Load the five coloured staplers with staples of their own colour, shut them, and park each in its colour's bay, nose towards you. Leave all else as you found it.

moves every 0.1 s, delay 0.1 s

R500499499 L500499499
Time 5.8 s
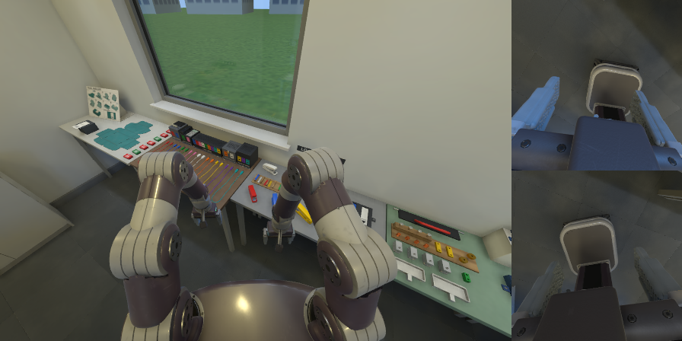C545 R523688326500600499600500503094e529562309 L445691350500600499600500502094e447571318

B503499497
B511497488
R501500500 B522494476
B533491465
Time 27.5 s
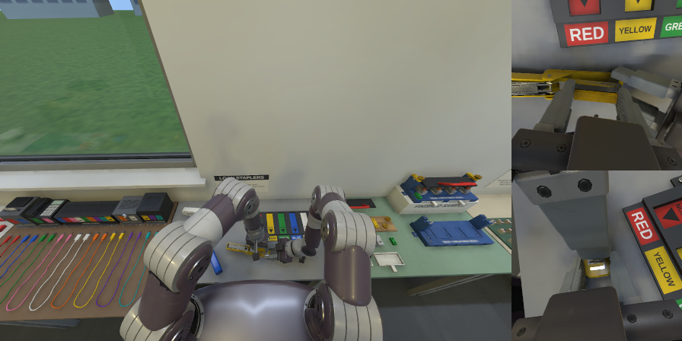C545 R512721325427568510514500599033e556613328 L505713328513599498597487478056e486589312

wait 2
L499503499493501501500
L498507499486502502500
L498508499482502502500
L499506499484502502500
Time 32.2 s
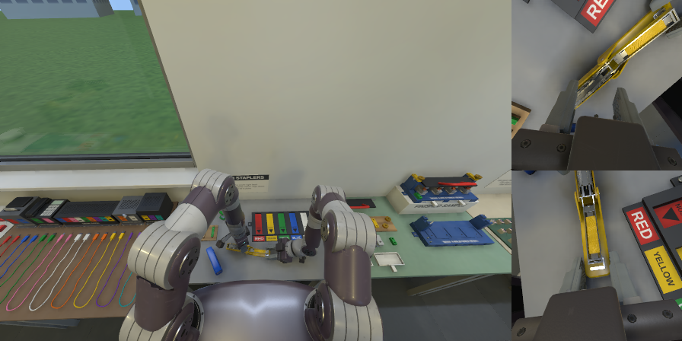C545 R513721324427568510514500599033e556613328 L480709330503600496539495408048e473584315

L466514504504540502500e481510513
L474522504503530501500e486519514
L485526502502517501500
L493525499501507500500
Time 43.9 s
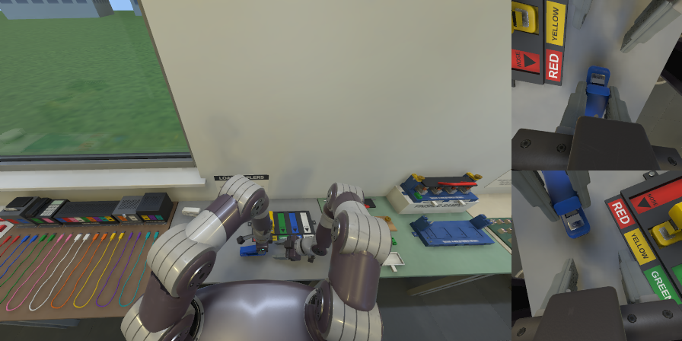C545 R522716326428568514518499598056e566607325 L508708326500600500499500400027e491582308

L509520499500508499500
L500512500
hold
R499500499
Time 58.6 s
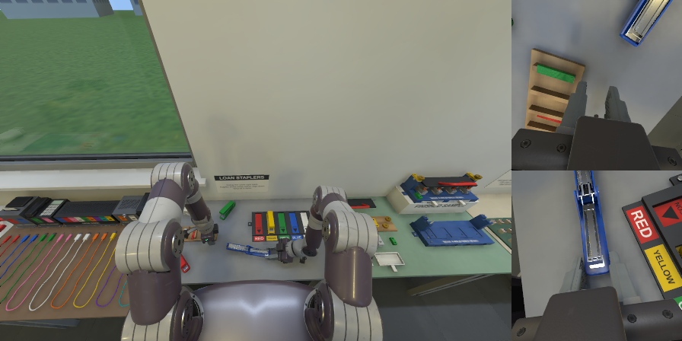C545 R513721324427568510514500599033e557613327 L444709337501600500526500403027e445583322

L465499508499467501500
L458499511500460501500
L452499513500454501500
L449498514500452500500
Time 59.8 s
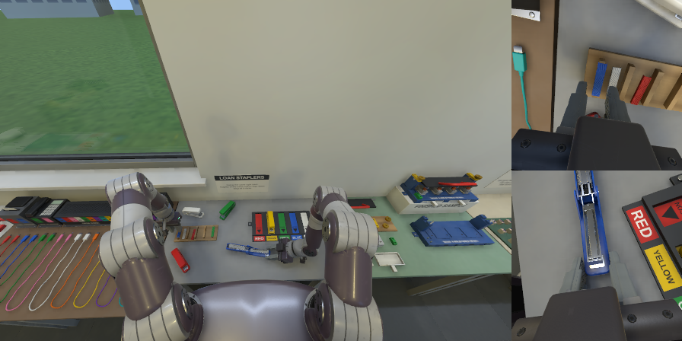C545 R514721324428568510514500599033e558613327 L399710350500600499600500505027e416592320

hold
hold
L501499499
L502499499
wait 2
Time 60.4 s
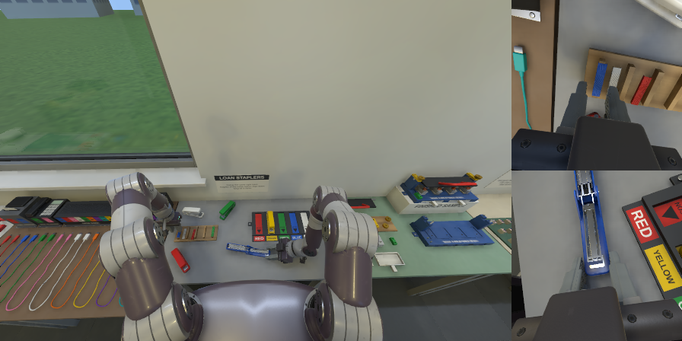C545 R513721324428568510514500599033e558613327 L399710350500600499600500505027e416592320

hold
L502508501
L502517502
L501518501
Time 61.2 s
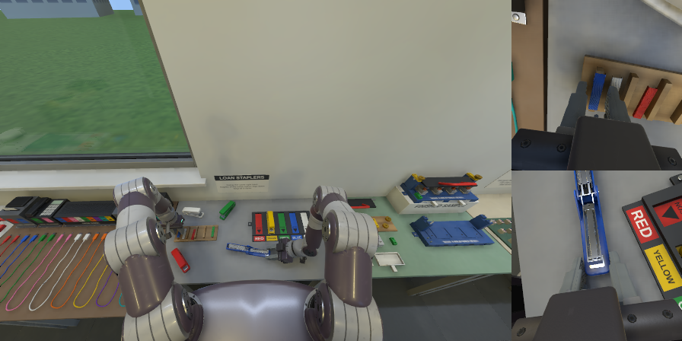C545 R513721324428568510514500599033e558612327 L399718351500600500600500505027e415599322

L500499500500500500484
hold
hold
hold
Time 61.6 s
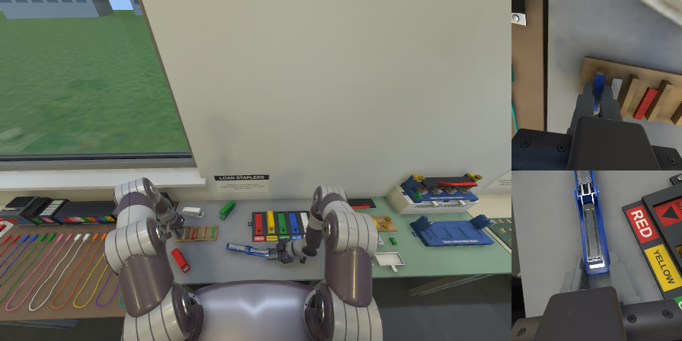C545 R513721324428568510514500599033e557612327 L399718351500600500600500505012e415599322

hold
L501497499
L501494499
L501490499
L501484499
L507472498500503500500
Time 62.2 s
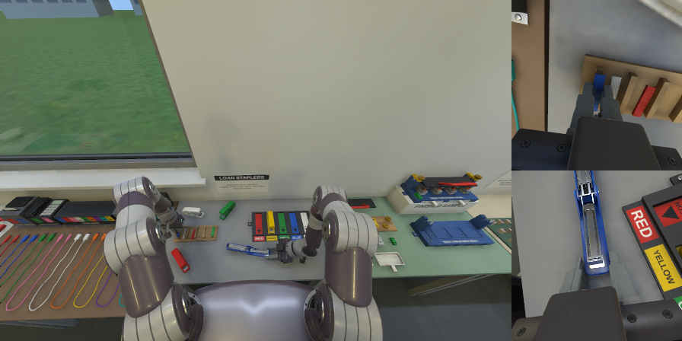C545 R513721324428568510514500599033e557612327 L399717351500600500600500505012e415597321

L516464496501507500500
L536472492501514500500
L554486487501520500500
L563496485501526499500
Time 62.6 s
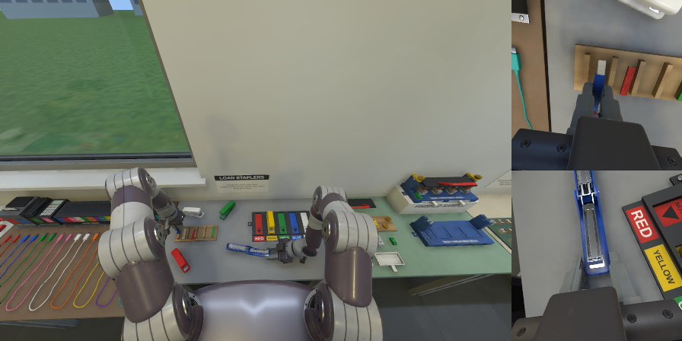C545 R513721325428568510514500599033e558613327 L407705350500600501600500494012e421585319

L565499485501530499500
L565499485502532499500
L565499485502534498500
L565500485502535498500
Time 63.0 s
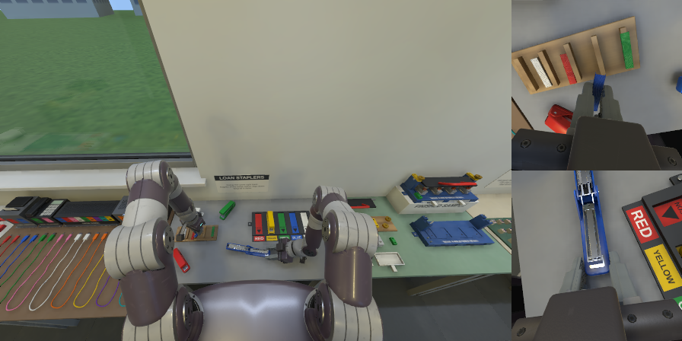C545 R513721324428568510514500599033e557613327 L433704344501600503589501455012e437580320

L565500485502536497500
L565499485501536497500
L566499485501536497500
L566499485501535497500
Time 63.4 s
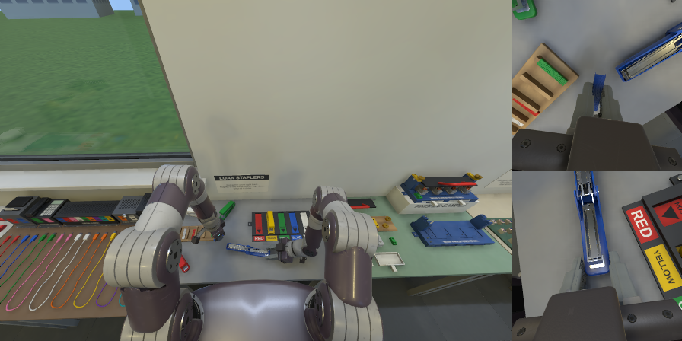C545 R513721325428568510514500599033e557613327 L459704338505600504557501418012e455579315

L566499485501533496500
L565499484500531496500
L564500484500528497500
L557506486500523497500
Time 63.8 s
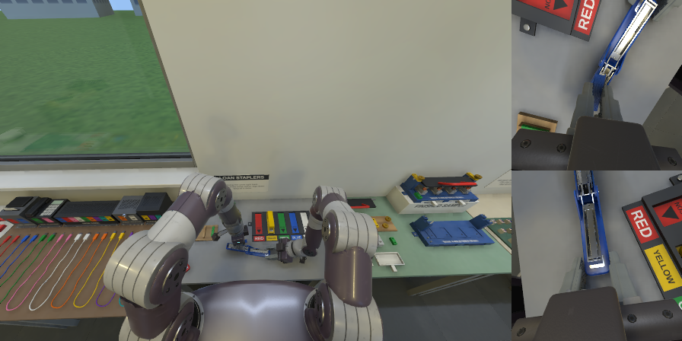C545 R513721325428568510514500599033e557613327 L486704332510599502513500401012e471581309

L547513489499518497500
L528518493499511498500
L511519497
L502513499
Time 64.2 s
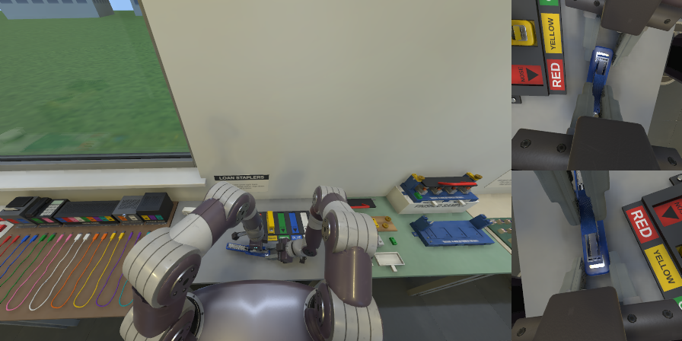C545 R513721325427568510515500599033e557613327 L505709327512599498486500401012e483587306

hold
L499500499
hold
hold
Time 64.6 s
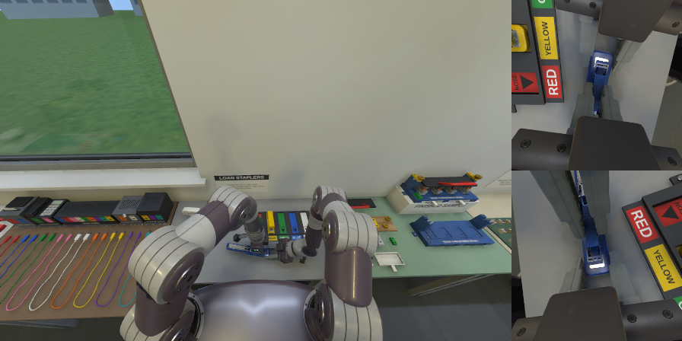C545 R513721324428568510514500599033e557613327 L505712327513599498486500401012e483590306

hold
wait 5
L498503498493501501500
L497505497486502502500
L498506499483503502500
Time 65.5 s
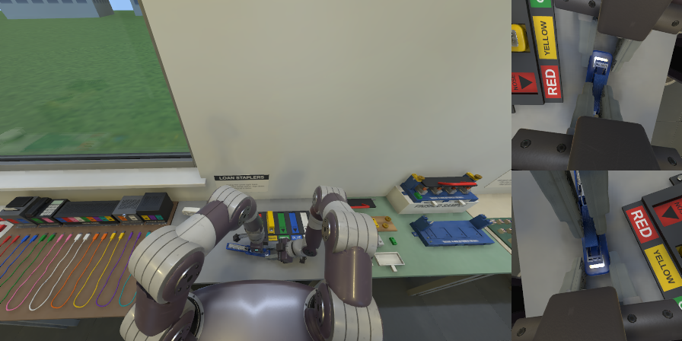C545 R513721325428568511515500599033e557613327 L505713327512599494485496401012e483591308

L499505500484503502500
L500504499489502501500
L500503499
hold
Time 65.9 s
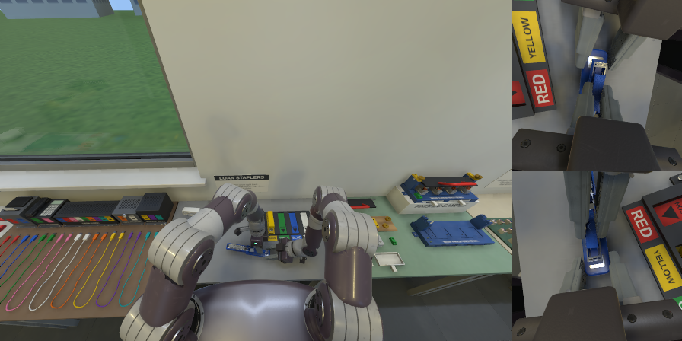C545 R513721324428568510514501599033e557613327 L504715326509596473482475405012e484597315

L500501501
L500500502502499500500
L500501502503499500500
L501501501508499499500
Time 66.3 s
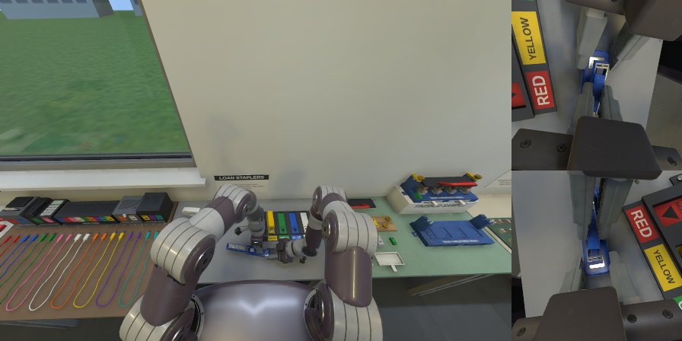C545 R513721324427568510514500599033e557613327 L505716327509596473483475405012e484598315

L501501500514498498500
L501500500517498497500
L500500499516498498500
L499500500510498499500
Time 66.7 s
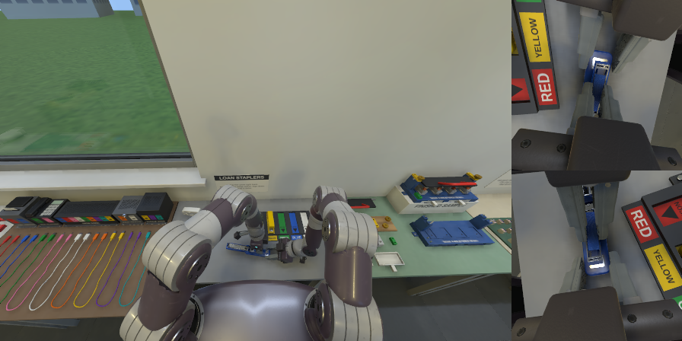C545 R513721325427568511515500599033e557613327 L505716327512599489484491402013e484595311

hold
hold
hold
hold
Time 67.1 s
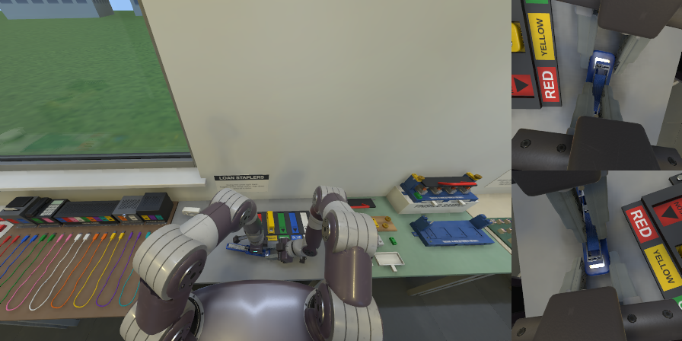C545 R513721325427568510515500599033e557613327 L505716327513599498486500401012e484594307

L499500499
L499500498500500500509
hold
hold
hold
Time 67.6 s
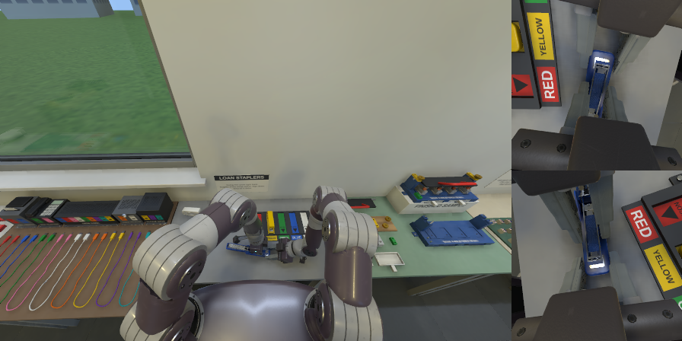C545 R513721325427568511515500599033e557613327 L505717327513599498486500401021e483594307

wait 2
L500497500
L498489500
L497481499
L497485499
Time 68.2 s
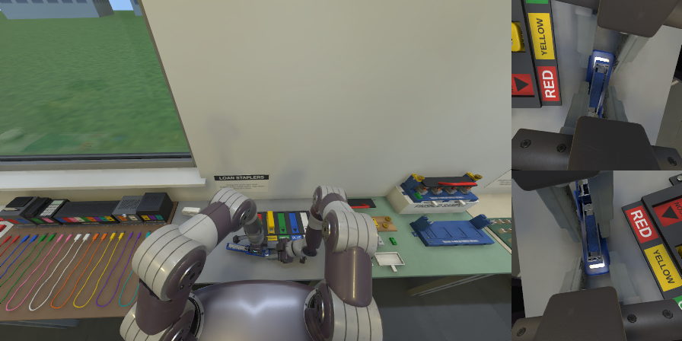C545 R513721324427568510514500599033e557613327 L504715327513599498485500401021e483592307

L499494499
hold
hold
L487495501501500501526
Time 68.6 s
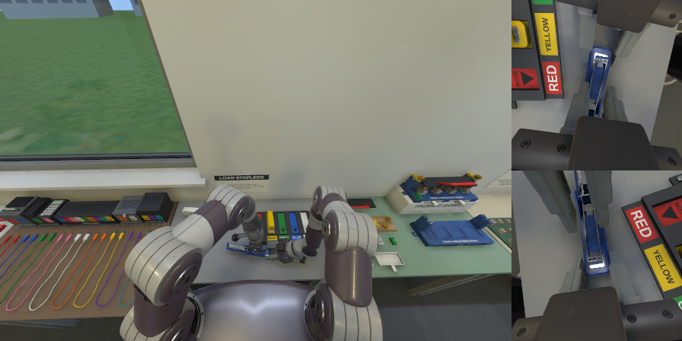C545 R513721325427568511514500599033e557613327 L504711327513599498486500401021e483589306

L471491504501500502500
L455493506501500504500
L444497507500500506500
L439501507501500507500
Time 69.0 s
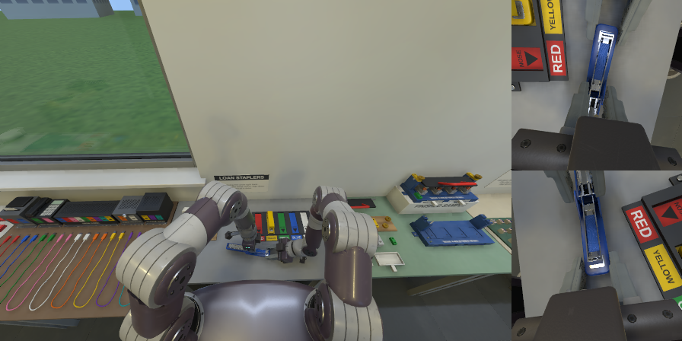C545 R513721325427568511514500599033e557613327 L494709328510599499485500401024e477586308

L441505507501500507500
L453516505501500506500
L468525503501500504500
L483527501
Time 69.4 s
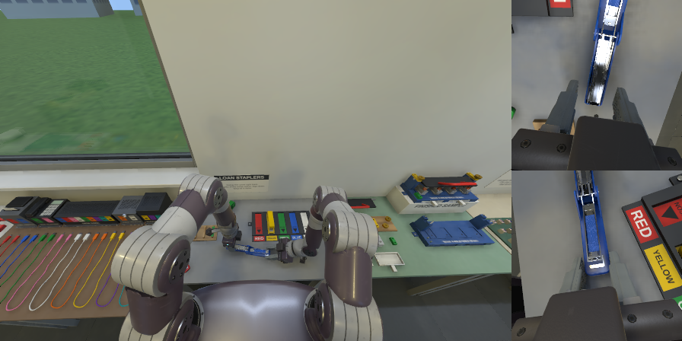C545 R513721325427568511514500599033e557613327 L471711332502600499485500401047e466586314

L493523499
L498513498500500501500
L499504499500500501479
L500500499
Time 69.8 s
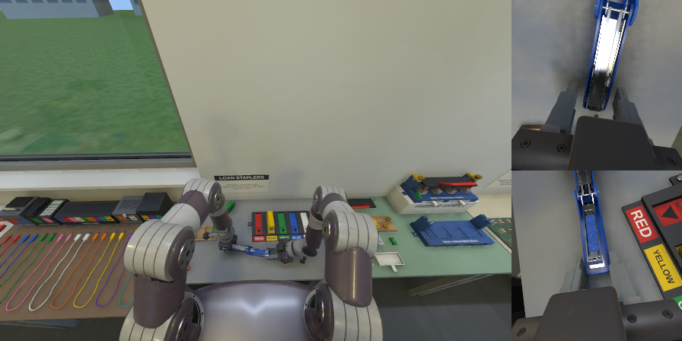C545 R513721324427568510514500599033e557613327 L467721332500600500485500401047e464595318

hold
hold
hold
hold
L498494499
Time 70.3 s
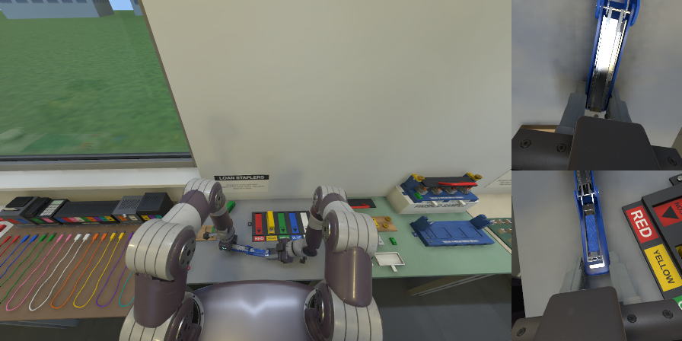C545 R513721324427568510514500599033e557613327 L467721332500600500485500401028e464595318

L497488499
L498480500
L500474499
L506469499
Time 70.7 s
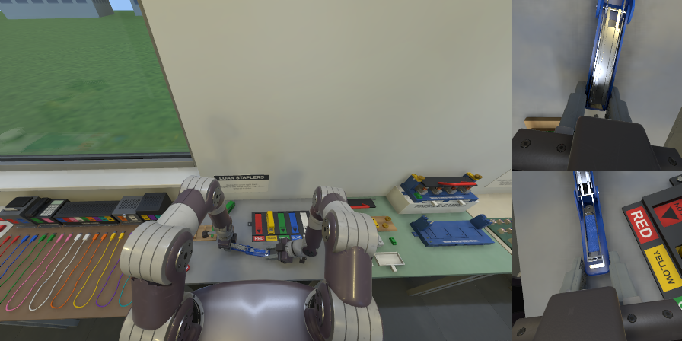C545 R513721324427568511514500599033e557613327 L467715332500600500485500401028e463591317

L512466498
L522465496
L530467495
L537474494
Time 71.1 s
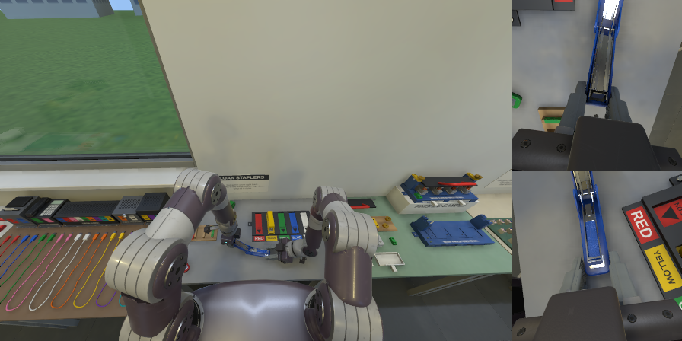C545 R513721324427568511515500599033e557613327 L473702331499600500485500401028e466579311

L542481493
L545490493
L546498493
L544507493
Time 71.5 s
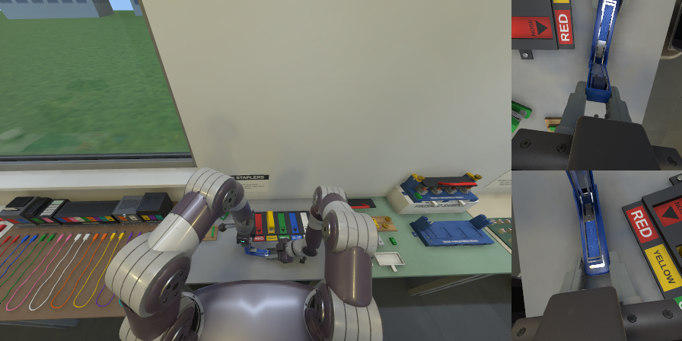C545 R513721325427568510515500599033e557613327 L490696329499600500485500401028e476573305

L540514493
L532520495
Re499501499 L525523496e521520506
L518522497
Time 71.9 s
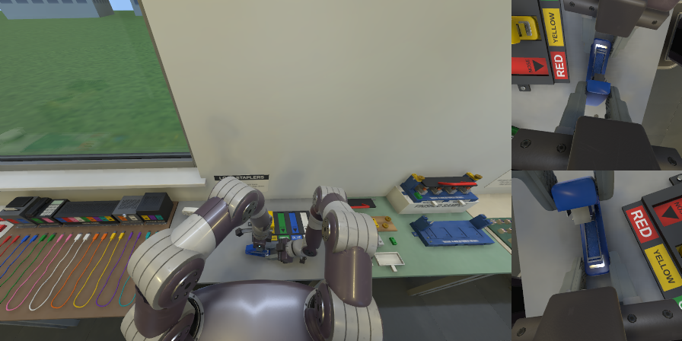C545 R513721325427568510515500599033e557613327 L505702327498600500485500401028e487580304

L513520498500500498490
L508517498500500498490
L507514498501500499490
L505511499
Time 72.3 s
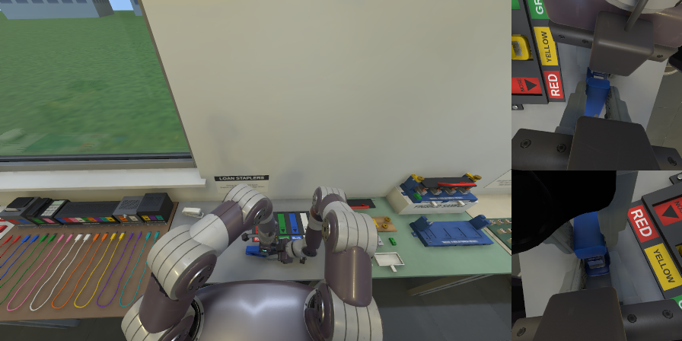C545 R513722324428568510515500599033e557613327 L510711326498600500485500401028e493588306

L503506499
L502504499
hold
hold
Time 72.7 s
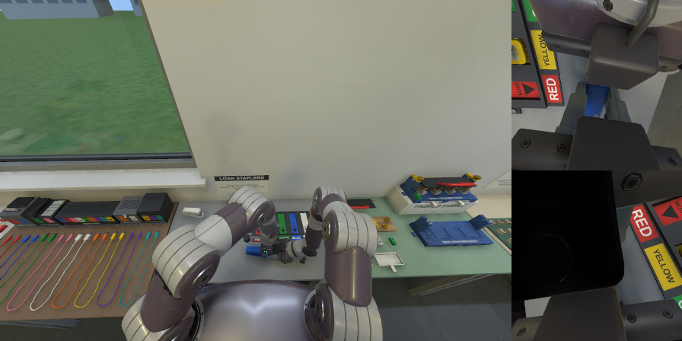C545 R513722325428568510515501599033e557614327 L511713326497600501485500401028e495591306

hold
hold
hold
R500499499500500500500
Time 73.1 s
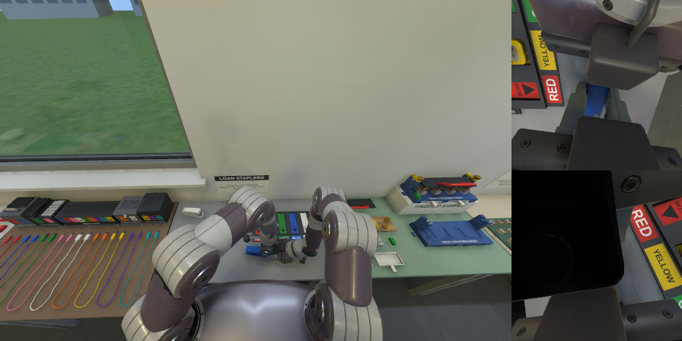C545 R513722325428568510515501599033e557614327 L511713326497600500485500401027e495591306

hold
hold
hold
R499499499500500500513 L501500499500500497516
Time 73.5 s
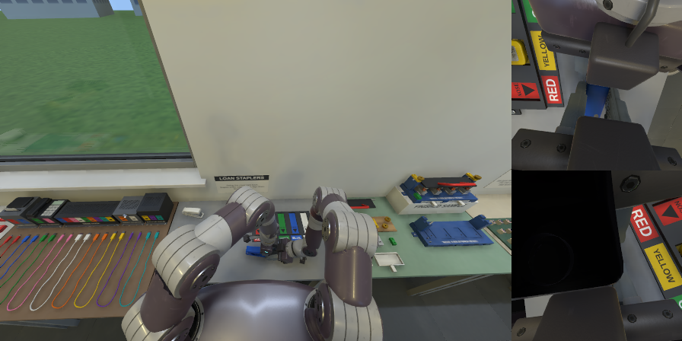C545 R513722324428568510515501599033e557613327 L511713326498600500485500401027e495591306

L501499499
R500499500 L500498499
R499498500501500499500 L498495499
R494490500501500497500 L491485500
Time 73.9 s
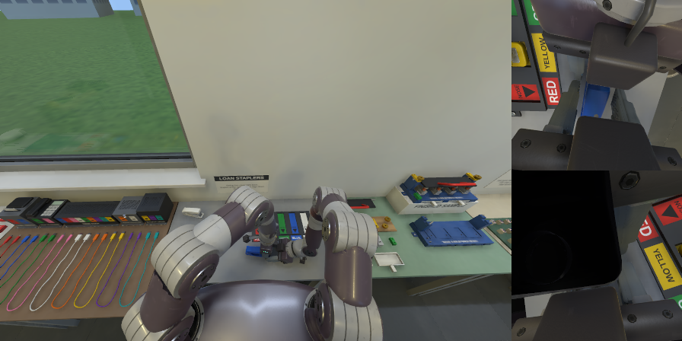C545 R513722324428568510515501599046e557613327 L511713326500600500485500401043e494590306

R489482500500500495500 L482475503500497500508
R487479500500500494500 L476475508500484501500
R489481500499500495500 L475482514500469502500
R494488500499500497500 L475489519499459503500
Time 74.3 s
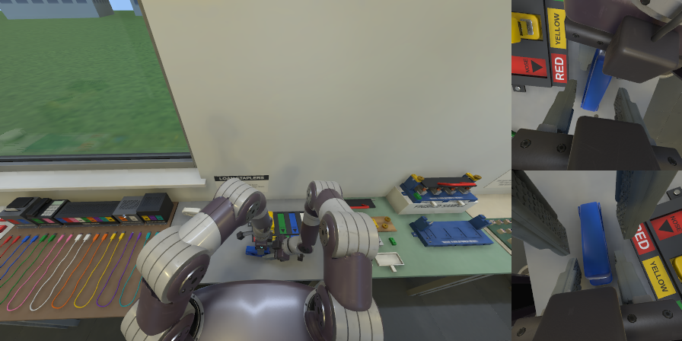C545 R510715325433573510515499599046e551605327 L504705328499600500500500400051e489583306

R498496500500500499460 L476494521499454503500
R499499500500499500460 L477498520498452503500
R500499500500499500460 L479499520498452503500
L479500518498452502500
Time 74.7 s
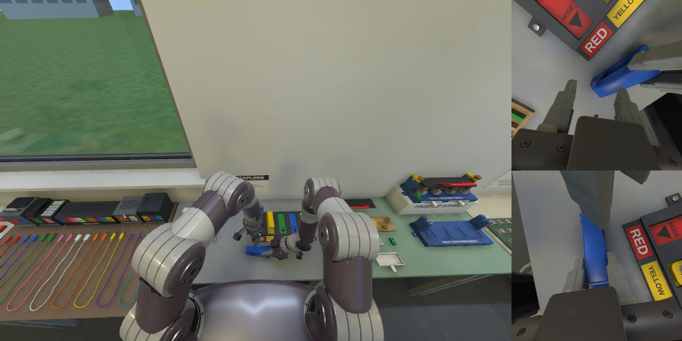C545 R509713325434575509514500599028e547601326 L494702337496600496562499422051e482582311

L480500517498452502500
L482499517498452501500
R499496499 L483499516498452501500
R499484499 L483499516497452500500
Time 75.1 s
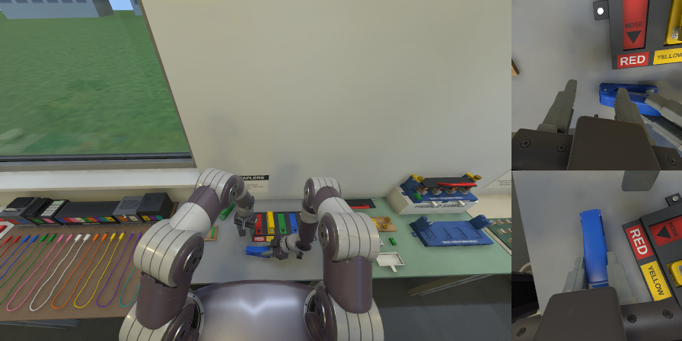C545 R509713325434575509514500599028e548601326 L487702344499600491598500480051e475584316

R500469499500502500500 L483499516497452500500
R502457500500508500500 L484499516497452499500
R508454501500516500500 L484499517498452499500
R524464506500528500500 L484499517498452498500
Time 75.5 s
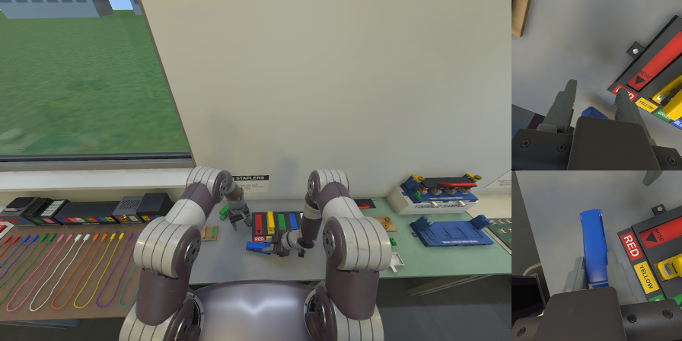C545 R510700325436575515522500598028e547589322 L480703351507599488587500549051e468586321

R541479510500539500500 L484499518499452498500
R550492512499545500500 L484499519499452498500
R552498511498546499500 L484499520499452497500
R553500510498546499500 L483499520500452497500
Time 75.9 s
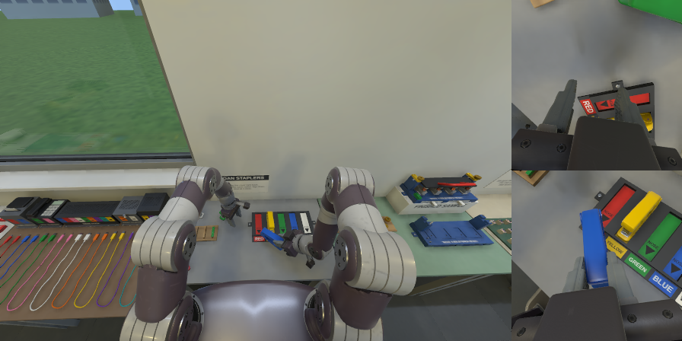C545 R526692330454576546570500571028e554580314 L474702360516598494535500594051e460588324

R554500509498546499500 L481499520500452497500
R553502508499542499500 L480499521501452497500
R549505506499536499500 L479499523501452497500
R533512504499523500500 L477499525502452498500
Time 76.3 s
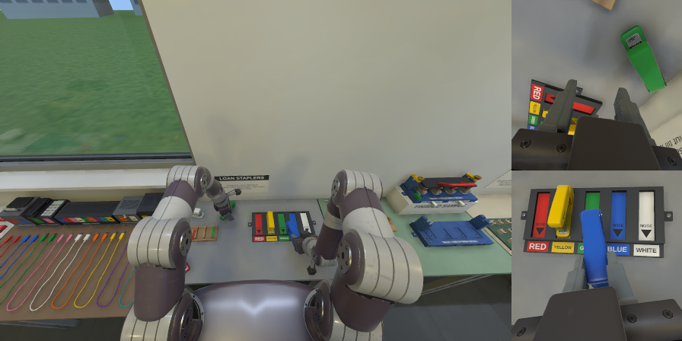C545 R548693334489578561598500518028e558580311 L466702369521598507466500594051e453588325

R515516502500511500500 L475499526502454498500
R504512500 L477499523502461498500
L481499518502471499500
L490499509502484500500
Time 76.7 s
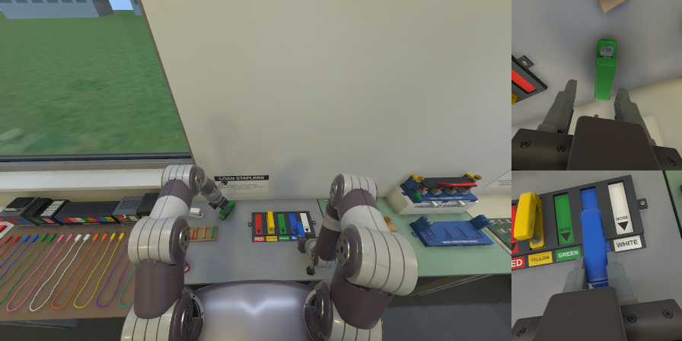C545 R554699335498579562600500503028e559585313 L456703379515597520418501557051e449589327

L497499502
hold
hold
hold
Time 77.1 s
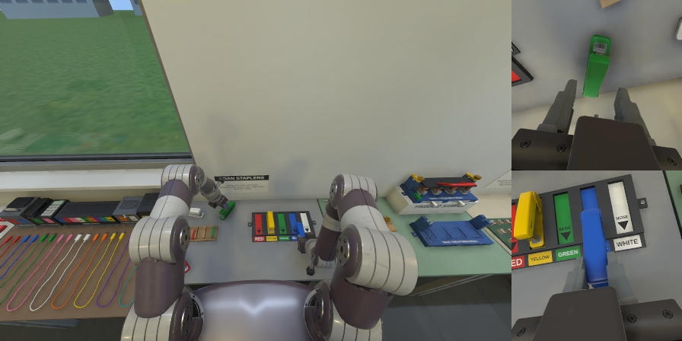C545 R554699335498579562600500503028e559585313 L455702381513597523413500550051e448589327

hold
R499502511500500500500 L496512491
R498506524 L494524484
R497509535499500500500 L496530489
R497510540 L500525499
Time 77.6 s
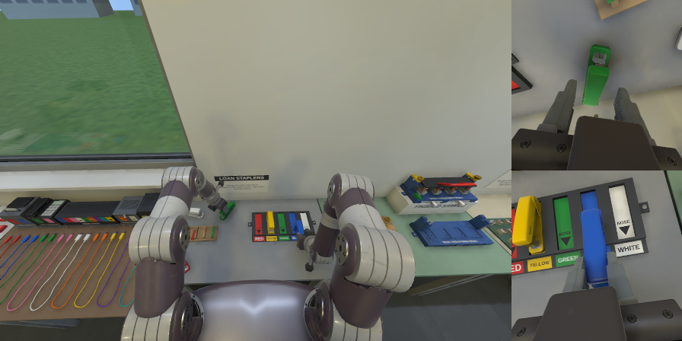C545 R554700340498579562600500503028e557586315 L454707378513597523413500550051e447593328

R497510538 L502516501
R498510532500499500500 L501505500500499500460
R499510522 L500499499500500500460
R499511513500500500500 L500498498500500500463
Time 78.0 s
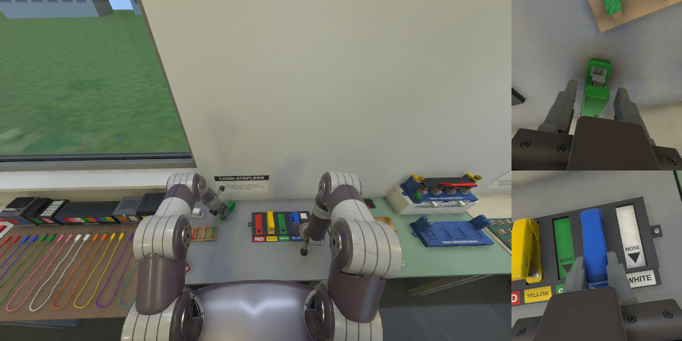C545 R553706355498580560600500503028e554590319 L454715378513597522413500550037e448599328

R499510507
R500508502
R500504501
R500501502502500500500
